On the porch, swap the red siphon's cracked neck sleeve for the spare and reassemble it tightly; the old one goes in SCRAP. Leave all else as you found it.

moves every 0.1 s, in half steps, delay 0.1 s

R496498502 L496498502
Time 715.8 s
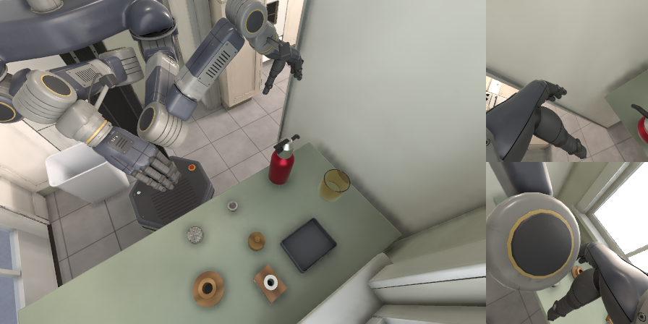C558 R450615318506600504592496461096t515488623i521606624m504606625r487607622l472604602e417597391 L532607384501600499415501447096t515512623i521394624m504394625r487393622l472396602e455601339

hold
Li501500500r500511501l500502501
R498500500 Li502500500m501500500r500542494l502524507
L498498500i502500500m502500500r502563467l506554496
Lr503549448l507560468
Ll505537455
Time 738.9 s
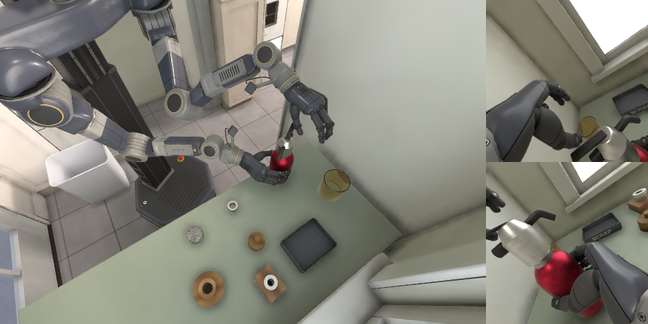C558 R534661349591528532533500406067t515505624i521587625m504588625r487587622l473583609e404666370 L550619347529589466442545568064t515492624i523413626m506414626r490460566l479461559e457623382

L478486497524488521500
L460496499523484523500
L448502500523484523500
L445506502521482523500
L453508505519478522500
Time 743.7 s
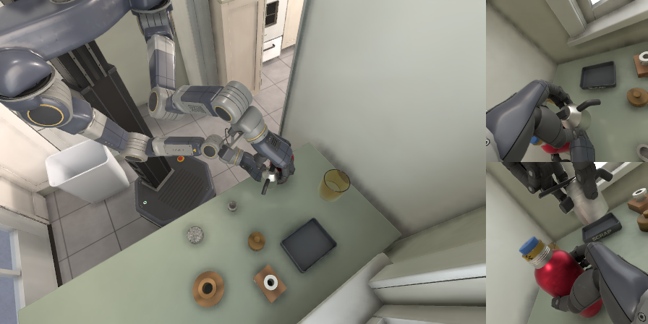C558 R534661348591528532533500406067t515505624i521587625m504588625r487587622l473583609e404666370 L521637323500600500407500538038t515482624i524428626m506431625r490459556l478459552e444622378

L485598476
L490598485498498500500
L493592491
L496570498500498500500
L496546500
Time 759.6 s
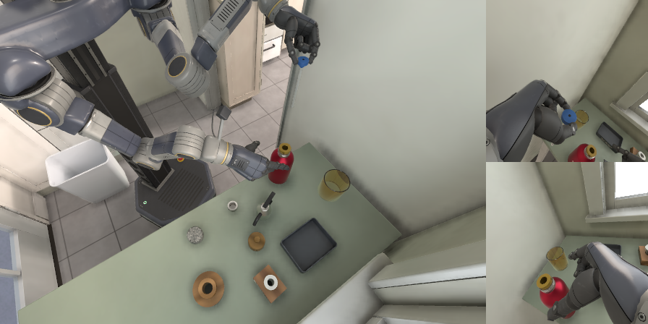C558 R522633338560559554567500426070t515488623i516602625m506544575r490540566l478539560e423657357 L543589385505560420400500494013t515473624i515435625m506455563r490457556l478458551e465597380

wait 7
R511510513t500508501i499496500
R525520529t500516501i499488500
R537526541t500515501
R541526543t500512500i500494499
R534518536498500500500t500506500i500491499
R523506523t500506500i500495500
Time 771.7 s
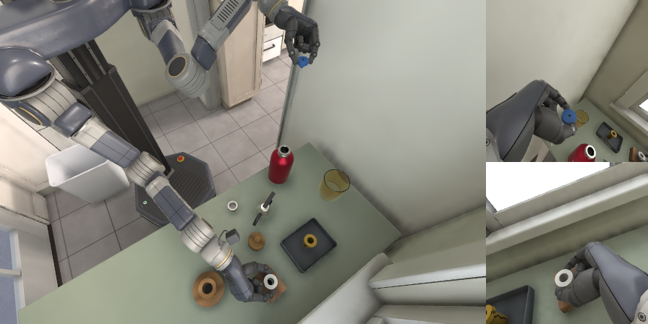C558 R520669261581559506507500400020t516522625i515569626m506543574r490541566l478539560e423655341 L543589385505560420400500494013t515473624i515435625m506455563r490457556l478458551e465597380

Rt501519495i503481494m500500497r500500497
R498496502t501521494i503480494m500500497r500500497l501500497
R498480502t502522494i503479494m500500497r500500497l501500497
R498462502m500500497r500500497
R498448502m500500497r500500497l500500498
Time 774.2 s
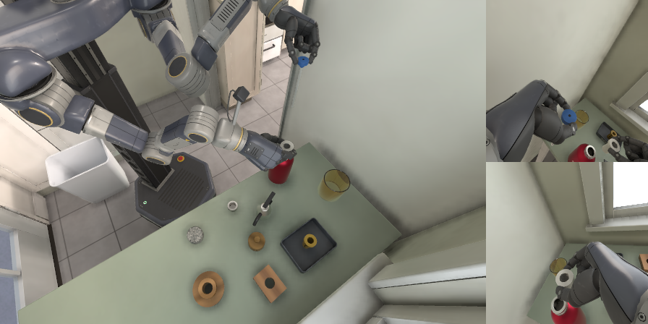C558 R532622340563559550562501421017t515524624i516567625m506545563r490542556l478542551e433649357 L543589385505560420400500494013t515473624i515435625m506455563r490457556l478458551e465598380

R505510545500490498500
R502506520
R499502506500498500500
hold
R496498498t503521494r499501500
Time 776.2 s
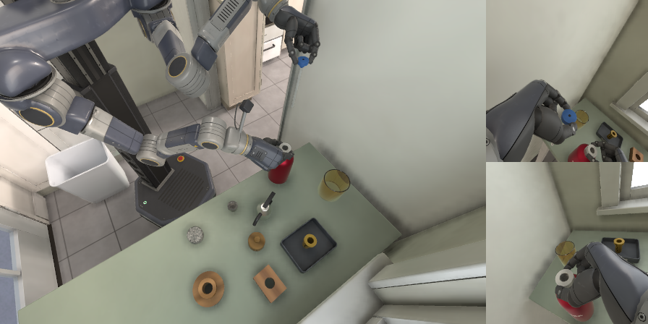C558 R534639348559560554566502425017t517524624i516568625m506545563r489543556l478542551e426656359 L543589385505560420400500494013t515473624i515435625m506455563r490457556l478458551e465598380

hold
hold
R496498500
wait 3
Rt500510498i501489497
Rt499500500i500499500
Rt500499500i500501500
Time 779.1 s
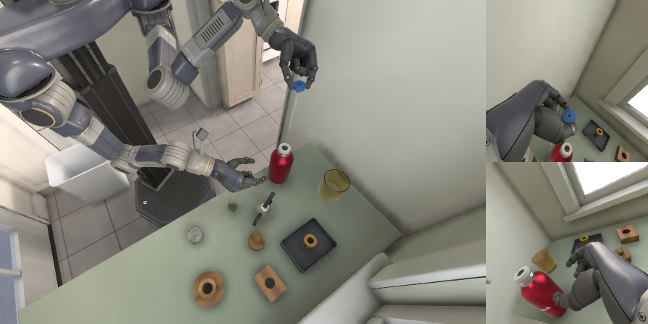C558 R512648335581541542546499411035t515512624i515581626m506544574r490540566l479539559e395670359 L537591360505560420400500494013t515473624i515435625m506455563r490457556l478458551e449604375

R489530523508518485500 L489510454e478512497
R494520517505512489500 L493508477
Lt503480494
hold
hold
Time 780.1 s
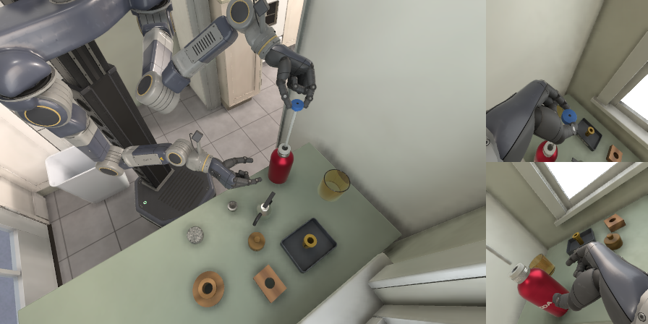C558 R510654338591528532533500406042t515508625i516587626m506544582r490539570l479539561e384671359 L535593348505560420400500494013t515473624i515435625m506455563r490457556l478458551e443606374

Rt500483497i505514498m499557535r497558548l493541546
Rt500490498i503510498m500541515r498559528l492564526
Rm500524501r500542505l492552503
Rm500511500r500518498l500524494
Rm500507500l501508496
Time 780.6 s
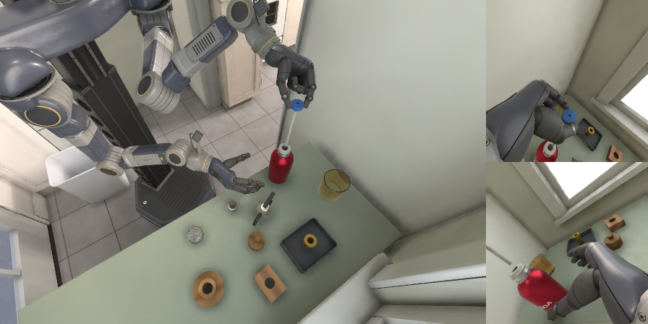C558 R510654338591528532533500406096t515488623i521606624m504601625r487602622l471599605e384671359 L535593348505560420400500494013t515473624i515435625m506455563r490457556l478458551e443606374

hold
R504500504t500502501i500495502m500499500r500497500l500501500 L500502504
R513504510t500509502i500491502m500497500 L499510508502500500500
R526508519t500502501i500496501m500499500 L499520508
R541510527t500510502i500496501m500496500 L499526506
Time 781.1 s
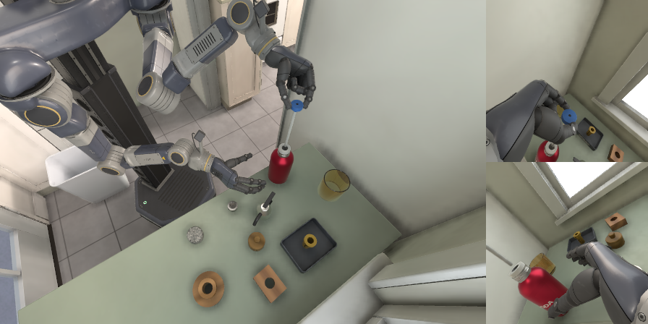C558 R513655340591528531533500406094t515492624i521599626m504604625r487603622l472602604e385671359 L535594349505560420400500493013t515473624i515435625m506455563r490457556l478458551e443607374

R551514530502500500500t500498500i500503500m500499500 L498536502
R557516529m500499500 L498552502t501480494
R553516524i500503499 L498568502
R548514520 L498578502e479544510
R536510516 L498580502e480548514
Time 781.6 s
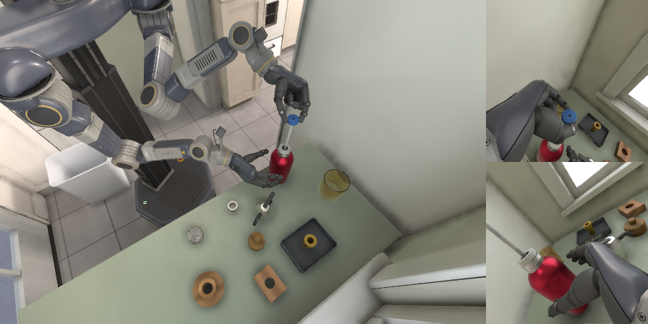C558 R527659347591528532533501406095t515492624i521602625m504602625r487603622l472602604e397669364 L535609349505560420400500494013t515473624i515435625m506455563r490457556l478458551e440616376

R525506511 L498580502e482550516
R519504508 L496576502
R515504506 L498566502
R511502505 L498554502
L498542500
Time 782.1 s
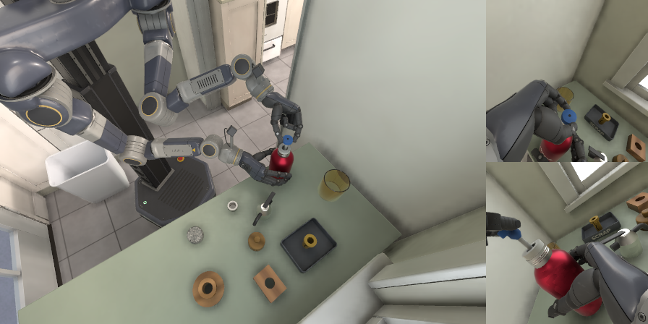C558 R534661349591528532533501406096t515491624i521602625m504602625r487603622l472602604e403667367 L535629349505560420400500493013t515473624i515435625m506455563r490457556l478458551e435629380

L498532500
L498524502
L498514502
L498506502
hold
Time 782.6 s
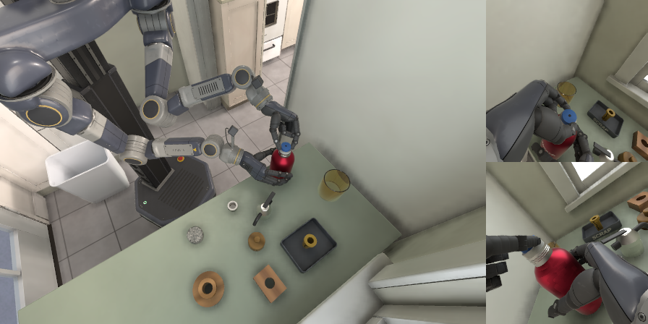C558 R534661349591528532533501406096t515491624i521602625m504602625r487603622l472602604e404666367 L535636349505560420400500494013t515473624i515435625m506455563r490457556l478458551e433634383

hold
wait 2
Rt500506500i500494500m500495500r500495500l500499500 Lt501490497i502510497
Lt499500500i500501500
Rt500505500i500495500m500495500r500495500 Lt500501500i500498500
Rt500505500i500495500m500495500r500495500l500497502 Lt500502500i500497500
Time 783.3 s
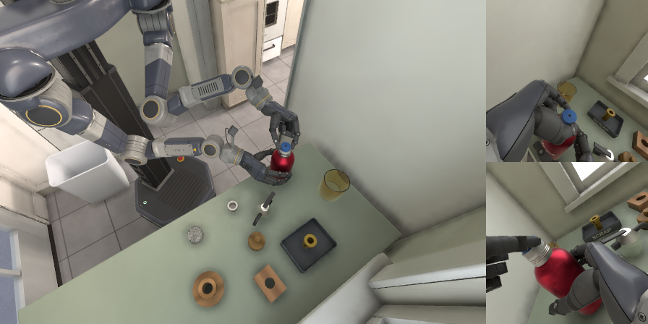C558 R534661349591528532533501406086t515496624i521597625m504598625r487599622l472601604e404666367 L535636349505560420400500494015t515474624i515434625m506455563r490457556l478458551e433634383

Rt500506500i500494500m500495500r500495500l500490505 Lt500503500i500496500
Ri500495500m500495500r500495500l500483505 Lt500508500i500492500m500501503r500501502l500501501
Rt500505500i500499500m500495500r500495500l500499500 Lt500510500i500487500m500500506r501503503l501503503
Rt500506500i500501500m500495500r500495500l500499501 Lt500507500m500500506r500502506l501502506
Rt500501500m500495500r500495500l500493501 Li500496500m500500506r500501504l501501503
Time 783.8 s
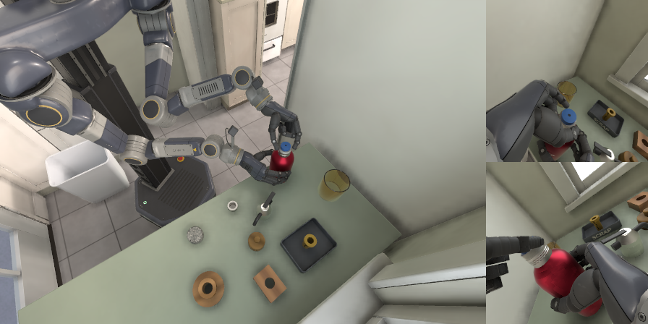C558 R535661349591528532533501406073t515503624i521591625m504591625r487591622l472588609e404666367 L535637349505561421400500494027t515482624i515425625m506456566r490459558l478459552e433634383

Rt501517500i500490501r500495500l501495501 Lm500501505l500500502
Rt502536496i499480500m500491499 Lr500500502l500500502
Rt503550488i499474497m500487498r500494500 Lm500500502
Rt503549488i499476497l500501500 L497492510r500500502
Ri500475497m500485498r501493500l500499500 L497480526r500500502l500500502
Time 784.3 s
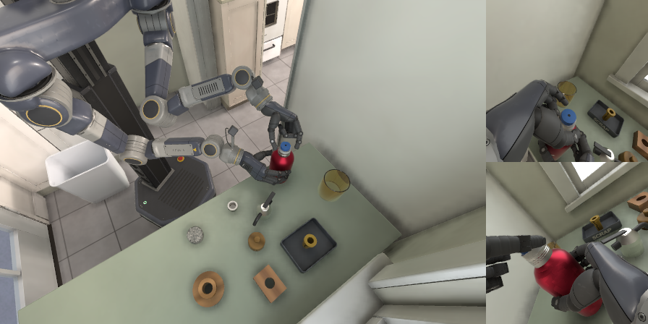C558 R534661349591528532533500406068t515506625i521588626m504589625r487589622l473587609e404666367 L535637349505560421400500494032t515486624i515420625m506457573r490460563l478460557e433634383

L493476525506504499500r500500502
Ri499474497 L485482506518508498500r500500502
L480492480529512497500l501500501e501484492
L479502455533512496500
L479510443533514494500
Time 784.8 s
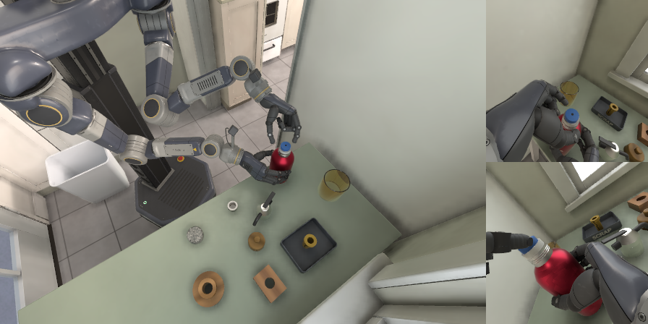C558 R535661349591528532533500406067t516507625i521588626m504590625r487589621l473586609e404666367 L532633352502570428400502499032t515486624i515420625m506456574r490460566l478460559e435632381

L481514443533514494500
L481512443531512496500
L481512441531512496500
L479516441531512496500
L481518443531512496500
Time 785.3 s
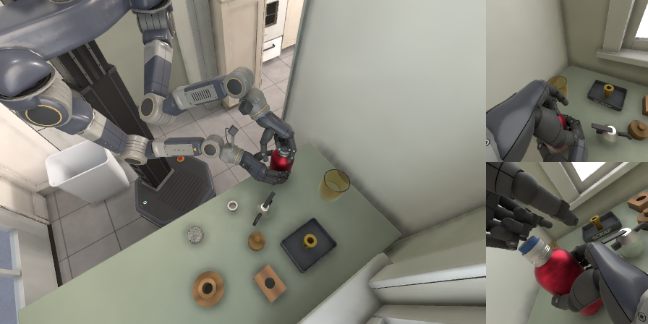C558 R534661349591528532533500406067t516507625i521588625m504590625r487589621l473586609e404666367 L527638336498588453401505513032t515486624i515420625m506456574r490460566l479460559e434630380

L481522441531514496500e511480491
L481528441533514496500
L479540441533512496500
L479554443531512496500
L480556449527512495500
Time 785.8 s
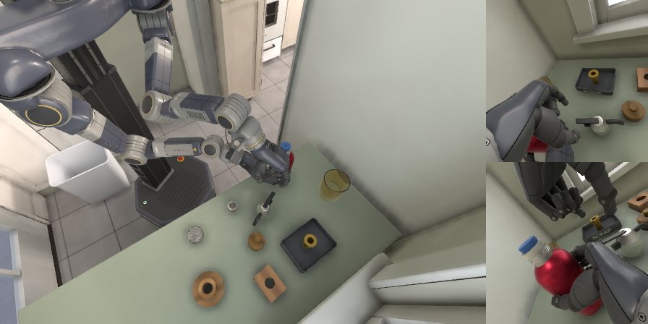C558 R534661349591528532533500406067t516507625i521588625m504590625r487589621l473586609e404666367 L522646321498599483403502526032t515486624i515420625m506456574r490460566l479460559e438625379

L485546460521510496500
L491530477512506497500
L495512491
hold
hold
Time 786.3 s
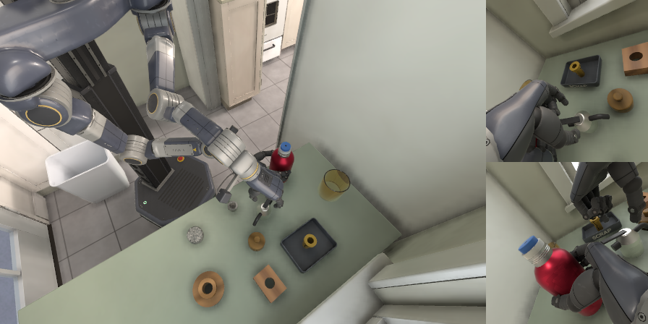C558 R534661349591528532533500406067t516507625i521588625m504590625r487589621l473586609e404666367 L519657312500600500406500533032t515486624i515420625m506456574r490460566l479460559e442623378

Rt501547488i500474497m501485498
Lt500501500i500499500m500500501
L498498502t500506501i501492501m499499512
Lt500516501i505483501m498491532
Lt500522499i506481500m499463546
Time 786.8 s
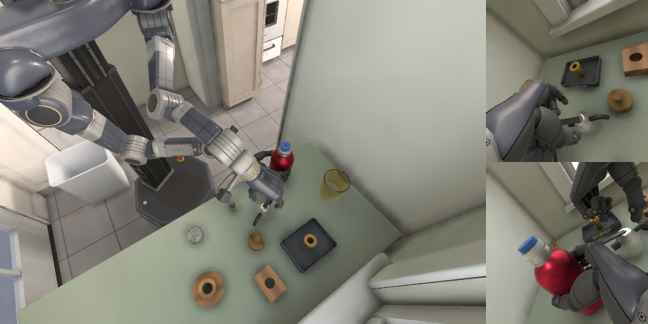C558 R534661349591528532533500406067t515507625i521588626m504590625r488589621l473586609e404666367 L519657312500600500406500533045t515493625i517411626m506456589r490460566l479460559e442623378

Lt500519498i506483498m501441536
Li504490498m502455516
Lm502473502
Lm500490500
Lm500494500
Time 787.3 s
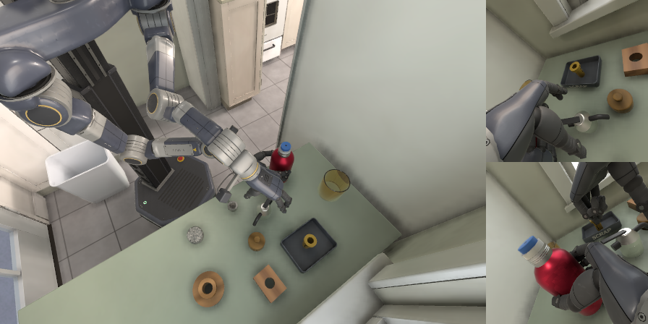C558 R534661349591528532533501406067t515507625i521588626m504590625r488589621l473586609e404666367 L519657312500600500406500533096t515512623i523394624m506397626r490460566l479460559e442623378

L500510502t500492501i500508501m500511499
L502528502500502500500t500489501i500512501m500511499
L502546502t500486501i500513501m500511500
L502558502500502500500t500488500i500511500m500506500
L500554502t500495500i500504500m500505500
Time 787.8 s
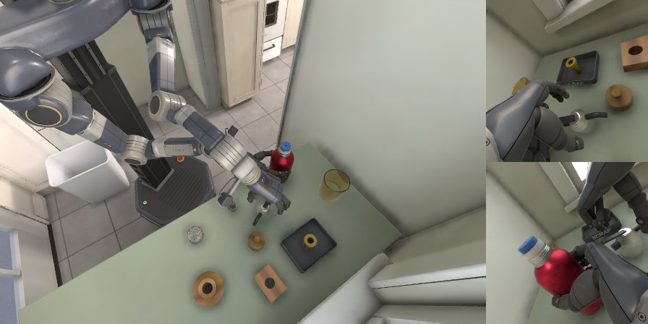C558 R534661349591528532533501406067t515507625i521588626m504590625r488589621l473586609e404666367 L519664312500600500406500534076t515499625i523408626m506407625r490460566l479460559e443626380

L498542502t500496500i500503500m500505500
L498522502t500495500i501500500m500502500
L498508504t501485500i500506500m500505500r500500498l500500498
L498504504t500497500i500501500m500502500r500500501l500501500
Lt500504500i500501500r500500501
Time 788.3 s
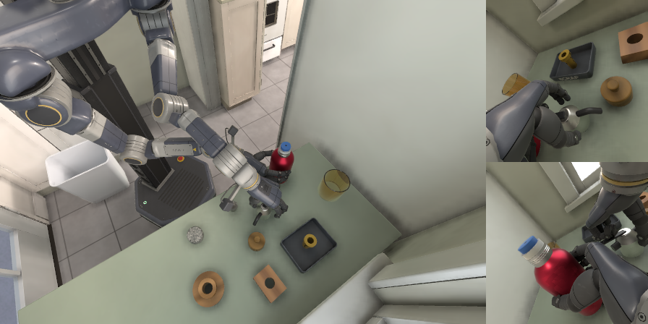C558 R534661349591528532533501406067t515507625i521588626m504590625r488589621l473586609e404666367 L519672312500600500406500534057t515486625i524415626m506414625r490460565l479460558e444629381

Lt499508500i500499500l500500501
Lt500504500r500500501
Lt500496500i500504500m500505500
Lt500496500
Lt500496500i500504500m500505500
Lt500496500i500504500m500505500
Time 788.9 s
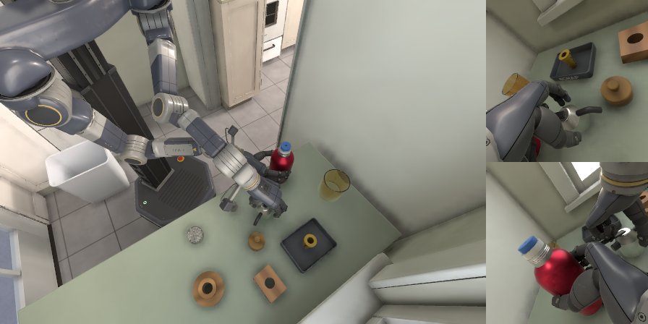C558 R534661349591528532533501406067t515507625i521588626m504590625r488589621l473586609e404666367 L520672313501600500406500534057t515489625i524417626m506418625r490460566l478461559e444629381

Li500504500m500505500
Lt500496500i500505500m500505500
Lt500496500i500505500m500505500
Lt500501500i500506500m500505500
Li500506500m500505500
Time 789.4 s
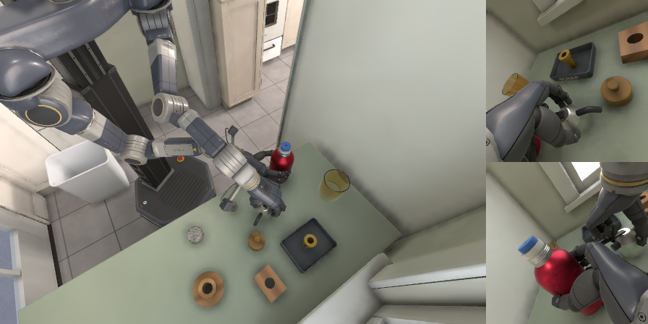C558 R534661349591528532533501406067t515507625i521588626m504590625r488589621l473586609e404666367 L520672313501600500406500534046t515485625i523424626m506425625r490460566l478461559e444629381

Li500506500m501500500
Lt501491499i500505499m500503499
Lt502472494i499512497m499511496r500500498l501500498
Lt504457486i498520493m499519492r500500497
Lt504454483i497523492m499520492l501500497
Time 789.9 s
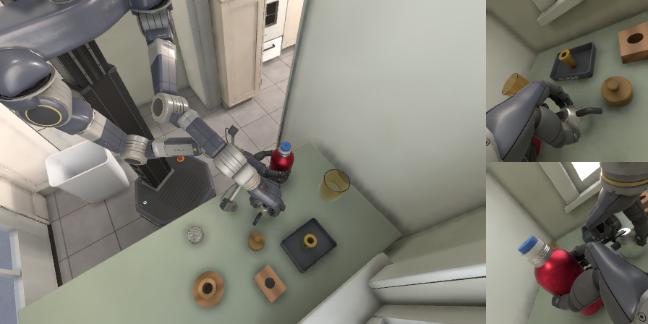C558 R534661349591528532533501406067t515507625i521588626m504590625r488589621l473586609e404666367 L520672313501600500406500534041t515485624i524429626m506429625r490460565l479461559e444629381

L498492502t504453483i497524492m500522492r500500497
L498472502t504454482i497524492r500500497l501500498e497484492
L500444504500504500500t504457484i497523493m500521492l500500498e493476487
L501418510500506500500t504464489i497518495m499517494r500500497l500500498
L502400514500508500500t504462488i497520494m498518493l500500498
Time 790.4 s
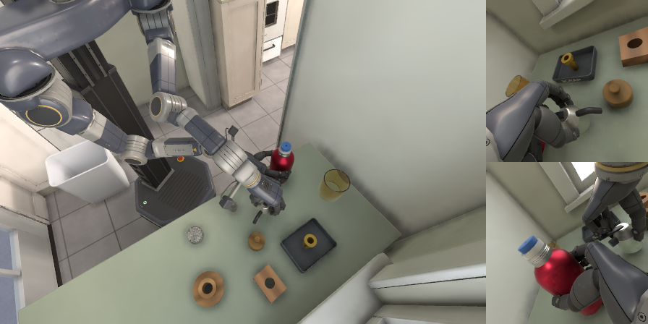C558 R535661349591528532533501406067t515507625i521588626m504590625r488589621l473586609e404666367 L520666313500600500406500535039t514483624i525429625m507429625r490460561l479461555e443627380

L506394517500512500500t505458485i496522493m498521492r500499497l500499498
L509394525500518500500t505454482i496525492m499523491l500499498
L514398536500524500500e510456487
L515402542500528500500r499499499l500499499
L517402546500532500500l500499499
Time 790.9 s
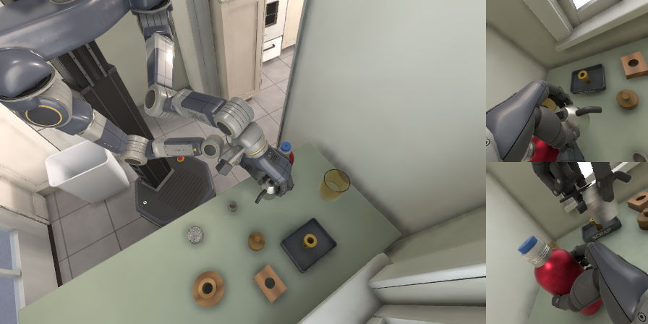C558 R534661349591528532533501406067t515507625i521588626m504590625r488589621l473586609e404666367 L522638318500600500413500549039t515483624i524429625m507429625r490459557l479460552e443617376

L518416549500534500500
L520440551500536500500r500498499l500499499
L520466553500538500500
Rt503547488i499474497r500492500 L520484553500538500500
L520496553500536500500e535486508
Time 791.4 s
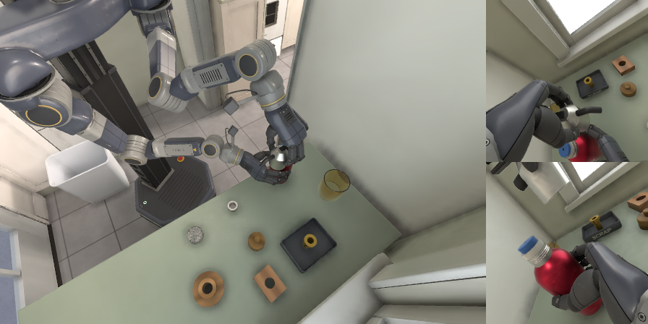C558 R534661349591528532533501406067t515507625i521588626m504590625r488589621l473586609e404666367 L528619331500600500433501574039t515483624i524429626m507429625r490457556l478458551e450608376

L520500553500536500500e537486510
L518502552500538500500e543486513
L518504552502538500500
L515510542500530500500
L509518525500518500500
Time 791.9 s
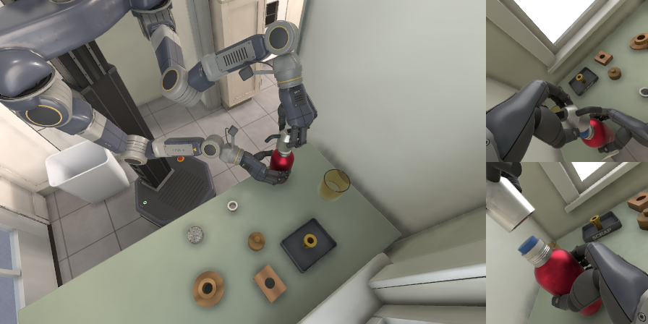C558 R534661349591528532533500406067t515507625i521588626m504590625r487589622l473586609e404666367 L533620346500600500463500593039t515483624i524429626m507429625r490457556l478458551e460605379

L503518512
hold
L496500500500500500500
hold
hold
